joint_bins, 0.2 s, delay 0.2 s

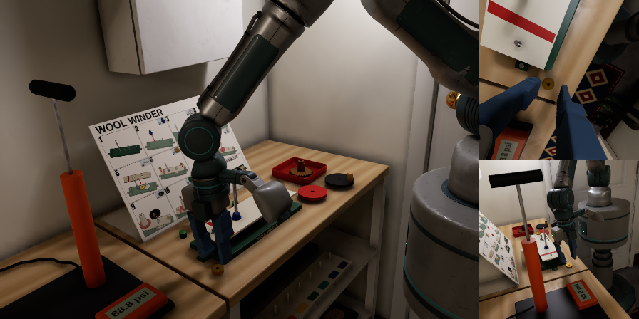R joints -50 43 97 6 45 -55, 375 436 51, -11 -2 -99, -98 -18 12, 34. Torso joints 150. Base. Camera -129 870 517, 66 -65 -37, -71 -70 -6

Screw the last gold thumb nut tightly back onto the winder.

128 128 128 128 128 128 96 128 128 128 128
